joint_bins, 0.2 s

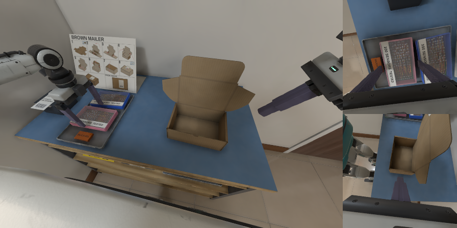R joints 126 63 -116 107 -55 74 -48, 434 -218 213, 5 43 -90, 100 -7 2, 0. L joints 91 80 -94 100 90 -87 -70, 413 462 65, 0 0 -100, 100 1 0, 128. Torso joints 315. Base. Head 12 50. Camera 145 16 479, 63 13 -77, 21 -98 0

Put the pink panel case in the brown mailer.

127 128 128 129 127 127 128 0 127 128 118 127 126 138 128 255 130 128 128 128 128 128
